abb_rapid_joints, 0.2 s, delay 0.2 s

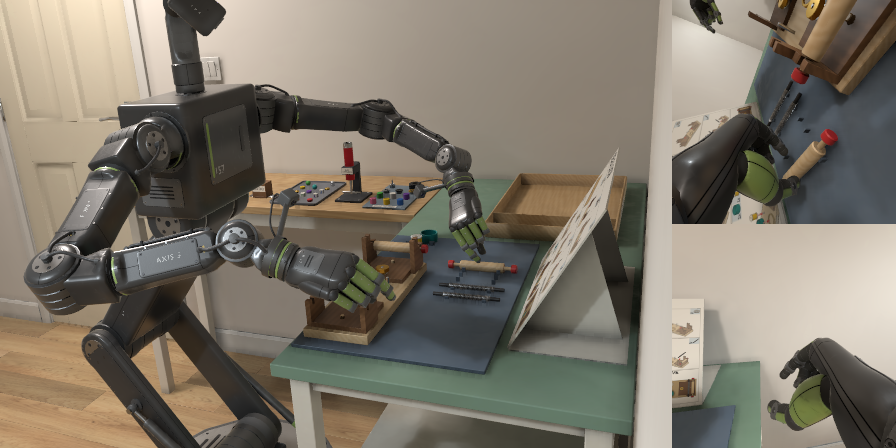R joints 14 63 -15 110 34 -35 74, 562 -340 175, 55 46 -70, 82 -44 36, 19, tips 15 23 124, 16 71 126, 7 44 74, -10 40 66, -22 39 59. L joints 74 44 -90 79 106 -37 -78, 594 168 51, 47 0 -88, -1 100 0, 18, tips 15 -24 124, 15 -70 126, 7 -43 74, -10 -40 66, -21 -39 60. Torso joints 405. Base. Camera 927 -1214 608, -41 85 -31, 91 41 -9
T_ROB_R: MoveAbsJ [14.1,63.3,-14.6,110.2,34.0,-34.7,74.5], vmax, fine, tool0;
T_ROB_R: g_MoveTo 18.7;
T_ROB_R: Set_thumb [14.9,23.3,124.4];
T_ROB_R: Set_index [15.5,70.5,125.7];
T_ROB_R: Set_middle [6.6,43.5,74.0];
T_ROB_R: Set_ring [-9.6,40.1,66.2];
T_ROB_R: Set_little [-21.6,38.8,59.2];
T_ROB_L: MoveAbsJ [74.3,44.1,-89.6,79.4,106.1,-37.3,-77.6], vmax, fine, tool0;
T_ROB_L: g_MoveTo 17.6;
T_ROB_L: Set_thumb [14.9,-23.8,124.5];
T_ROB_L: Set_index [14.9,-69.7,125.5];
T_ROB_L: Set_middle [6.6,-43.1,73.7];
T_ROB_L: Set_ring [-9.8,-40.1,66.1];
T_ROB_L: Set_little [-21.4,-39.3,59.9];
Set_torso [404.7];
Set_base [0.0,0.0,0.0];

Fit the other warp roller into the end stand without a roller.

T_ROB_R: MoveAbsJ [14.0,63.4,-14.6,110.3,34.0,-34.7,74.5], vmax, fine, tool0;
T_ROB_R: g_MoveTo 18.9;
T_ROB_R: Set_thumb [15.0,23.2,124.4];
T_ROB_R: Set_index [16.2,70.5,125.6];
T_ROB_R: Set_middle [6.6,43.6,73.6];
T_ROB_R: Set_ring [-9.7,40.4,66.2];
T_ROB_R: Set_little [-21.3,38.9,59.0];
T_ROB_L: MoveAbsJ [70.7,42.1,-88.3,75.4,107.0,-36.2,-81.7], vmax, fine, tool0;
T_ROB_L: g_MoveTo 17.3;
T_ROB_L: Set_thumb [14.5,-24.1,124.5];
T_ROB_L: Set_index [14.8,-69.7,125.5];
T_ROB_L: Set_middle [6.6,-43.1,73.9];
T_ROB_L: Set_ring [-9.9,-40.0,65.5];
T_ROB_L: Set_little [-21.2,-39.4,60.0];
Set_base [0.1,0.0,0.0];
